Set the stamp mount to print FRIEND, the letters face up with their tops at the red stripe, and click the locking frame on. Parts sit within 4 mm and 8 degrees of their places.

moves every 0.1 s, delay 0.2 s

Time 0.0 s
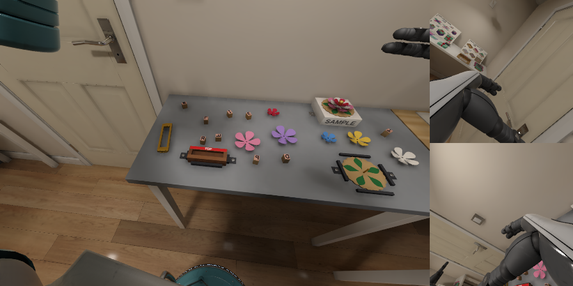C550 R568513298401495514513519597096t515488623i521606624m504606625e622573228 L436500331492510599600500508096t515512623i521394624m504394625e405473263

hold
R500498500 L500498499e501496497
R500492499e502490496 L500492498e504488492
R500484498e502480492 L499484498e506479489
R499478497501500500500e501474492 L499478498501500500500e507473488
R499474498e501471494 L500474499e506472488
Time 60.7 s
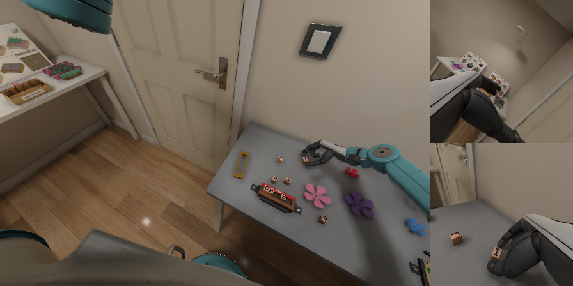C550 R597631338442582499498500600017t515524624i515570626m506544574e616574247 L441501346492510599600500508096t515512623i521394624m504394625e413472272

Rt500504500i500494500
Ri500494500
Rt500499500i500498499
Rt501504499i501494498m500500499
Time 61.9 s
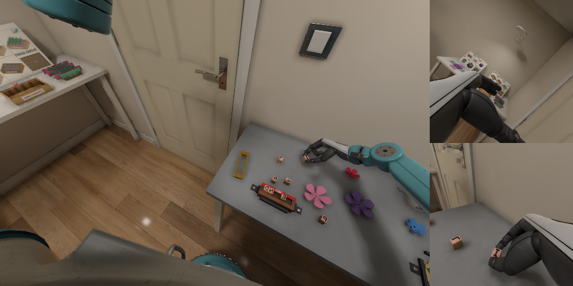C550 R597627338442581501502500600007t515530624i516560625m506544569e618572244 L440501346492510599600500508096t515512623i521394624m504394625e413472272

R499478498500513501500
R499487500500508501500
R500496500500503501500m500500497
hold
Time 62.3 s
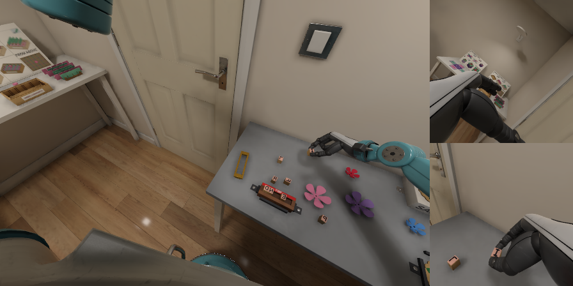C550 R597615338444582514525500597007t515530624i516560626m506544566e626565236 L440501346492510599600500508096t515512623i521394624m504394625e413472272

hold
R500500500
B498506497
B496517491
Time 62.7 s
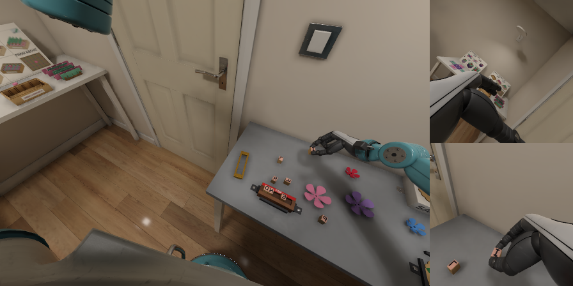C550 R597614338444581516527500596007t515530624i516560626m507544564e626565236 L441501346492510599600500508096t515512623i521394624m504394625e413472272

B493529485
B490539479
B488547475
B487554471
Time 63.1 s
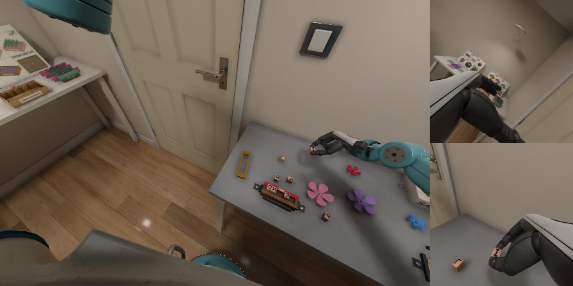C550 R597614338443581516527500596007t515530624i516560626m507544563e626565236 L440501346491510599600500509096t515512623i521394624m504394625e412472272

B486558469
B486561467
B486560468
B486558469
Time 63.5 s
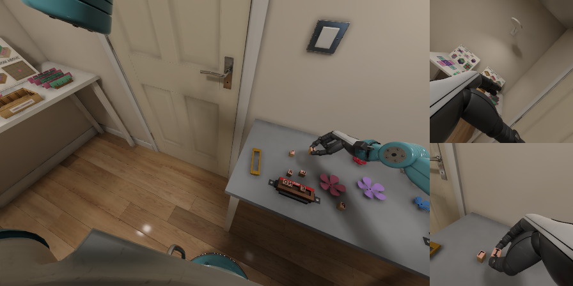C550 R597614338444581516527500596007t515530624i516560626m507544563e623565234 L440501346491510599600500509096t515512623i521394624m504394625e410472273

B487553472
B489546475
B491537480
B494526485
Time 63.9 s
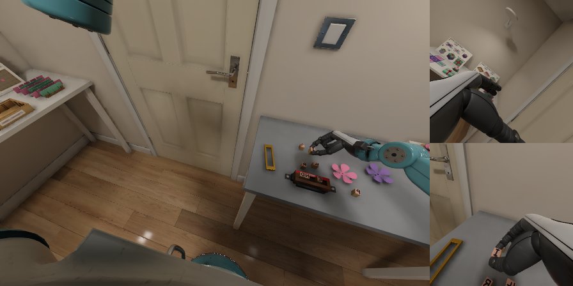C550 R597614338444581516527500596007t515530624i516560626m507544563e626565236 L441501346492510599600500509096t515512623i521394624m504394625e413472272

B497515491
hold
hold
hold
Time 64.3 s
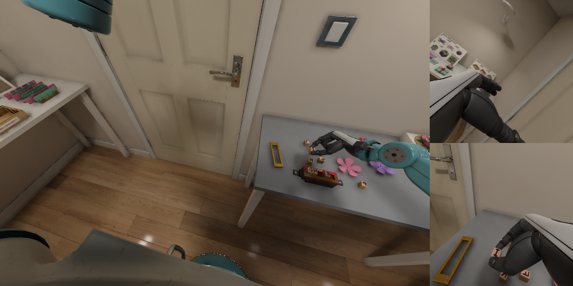C550 R597614338444581516527500596007t515530624i516560626m507544563e627565236 L441501346492510599600500508096t515512623i521394624m504394625e414472272

hold
hold
hold
hold
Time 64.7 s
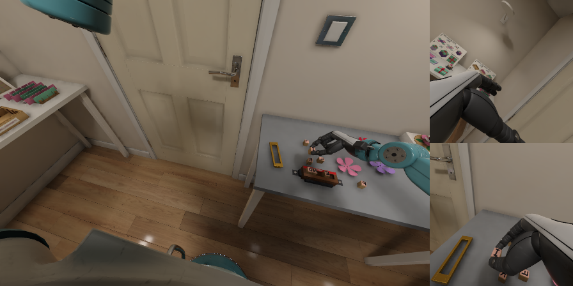C550 R597614338444581516527500596007t515530624i516560626m507544563e626565236 L440501346492510599600500508096t515512623i521394624m504394625e413472272

R507502491
R515504480
R525506469
R529508463
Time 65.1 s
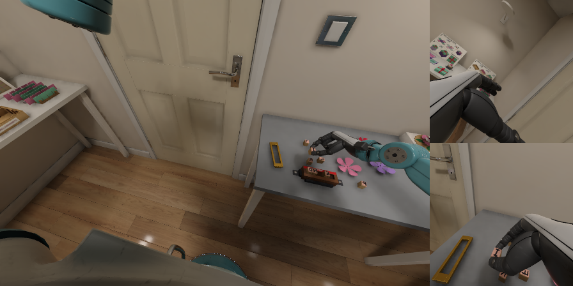C550 R598615337444581516527500596007t515530624i516560626m507544563e627565234 L440501346492510599600500508096t515512623i521394624m504394625e413472272

R527508466
R521507473500499499500
R514505482
R508504490
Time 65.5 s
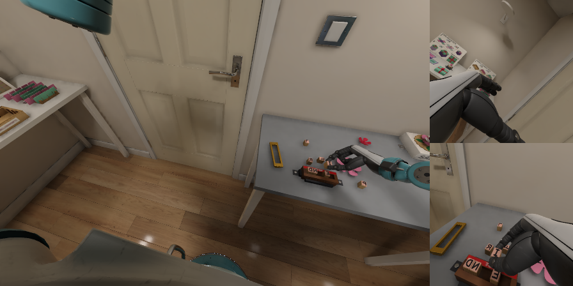C550 R608617324444581516527500596007t515530624i516560626m507544563e631562222 L440501346492510599600500508096t515512623i521394624m504394625e413472272

R503502496
hold
hold
R500501501
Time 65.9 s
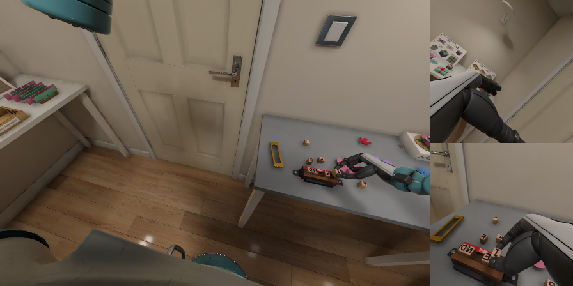C550 R614619318445582516527499596007t515530624i516560626m507544563e632561217 L440501346492510599600500508096t515512623i521394624m504394625e413472272

R499504501
R499505501499501500500
R500506500
R500506500
R500506500
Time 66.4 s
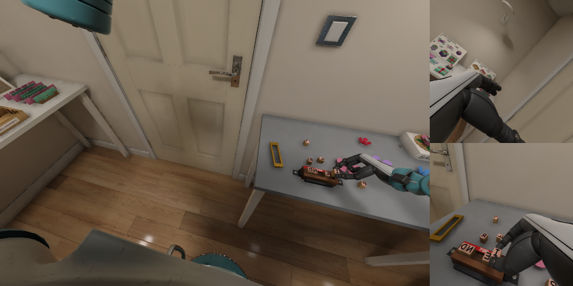C550 R613621318444582516527500596007t515530624i516560626m507544563e632561218 L440501346492510599600500508096t515512623i521394624m504394625e413472272

R500505501
R500505500
R499506500
R499506500
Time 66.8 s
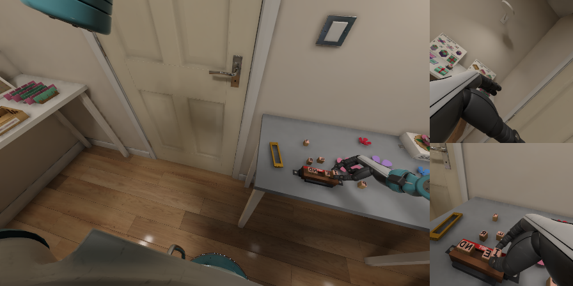C550 R613623318445582516527500596007t515530624i516560626m507544563e631562218 L441501346492510599600500508096t515512623i521394624m504394625e413472272

R498505501
R496503501
R495501501
R494500502
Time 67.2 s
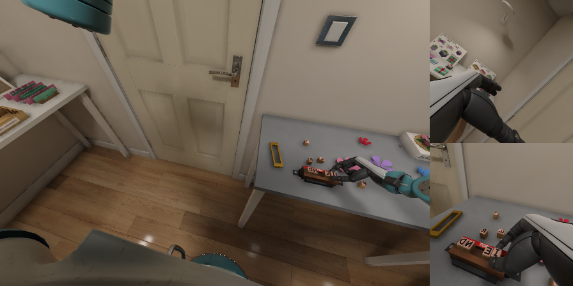C550 R613625318445582516527500596007t515530624i516560626m507544563e630564219 L441501346492510599600500508096t515512623i521394624m504394625e413472272

R494500502
R495500501
R495500501
R495500502
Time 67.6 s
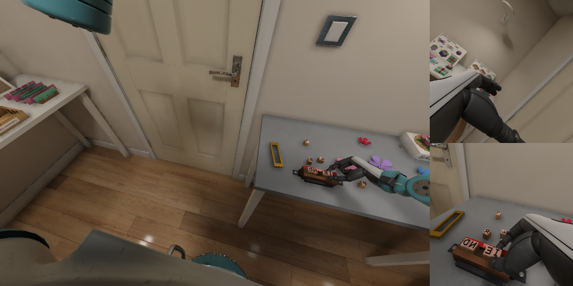C550 R610626319445582515527500596007t515530624i516560626m507544563e630564219 L440501346492510599600500508096t515512623i521394624m504394625e413472272

R494500502
R494500502
R495500501
R495500501
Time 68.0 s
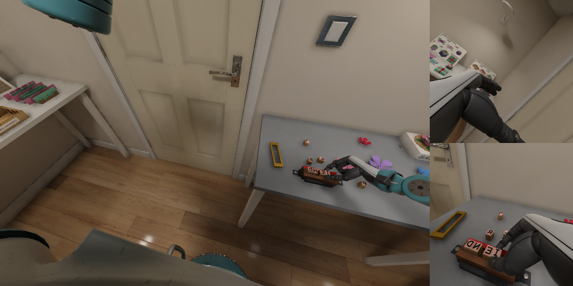C550 R608626319445582515527500596007t515530624i516560626m507544563e630564220 L441501346492510599600500508096t515512623i521394624m504394625e413472272

R496500501
hold
hold
hold
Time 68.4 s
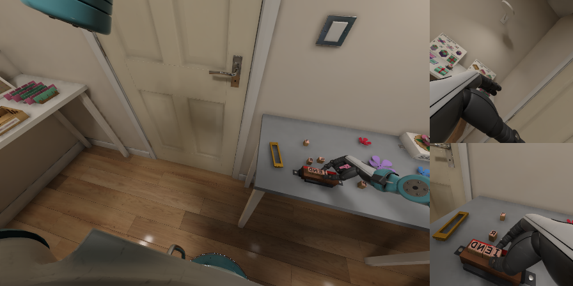C550 R606626320445582516527500596007t515530624i516560626m507544563e630564220 L441501346492510599600500508096t515512623i521394624m504394625e413472272

Rt500505499i501495499
R500500500500500501500t499500500i500499500
Rt500499500i500501500
R500500500500500500500t501498500i500501500
R500499500t501498500i500502500
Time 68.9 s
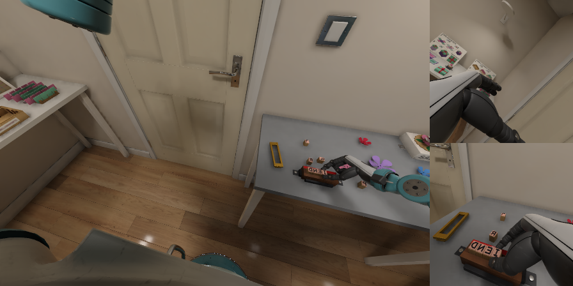C550 R606626320444581516527500596008t515529624i516561626m507544563e630565220 L441501346492510599600500508096t515512623i521394624m504394625e413472272

R500497501t500497500i499503500
R500490501t500492500i500510500m500500503
R500482502500501499500i500510499m500499504
R502480508498504494500t500495500m500498505e505485505
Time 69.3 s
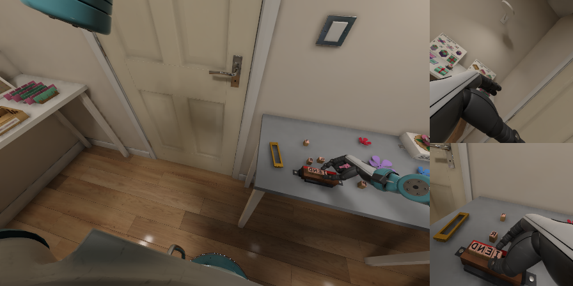C550 R606625320444582515527500596013t515526624i515564626m507544563e630564220 L441501346492510599600500508096t515512623i521394624m504394625e413472272

R505483515496508490500m500500506e503487512
R507490519497509491500m500500506
R506499518498506494500m500501505
R505503513499503496500
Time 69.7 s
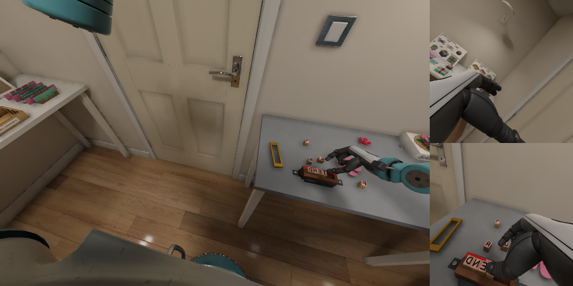C550 R608617325454587517535501594023t515520624i515573625m507543570e632560223 L441501346492510599600500508096t515512623i521394624m504394625e413472272

R503503508
R501502504
hold
hold
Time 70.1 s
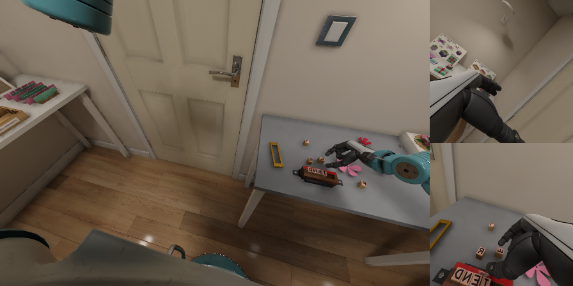C550 R610618330458589517539500592023t515520624i515573625m507543574e630561228 L441501346492510599600500508096t515512623i521394624m504394625e413472272

hold
R497504504t500504500i500497500
R493510508
R489516511t500502500i500499500
R488519512t500502500i500499500
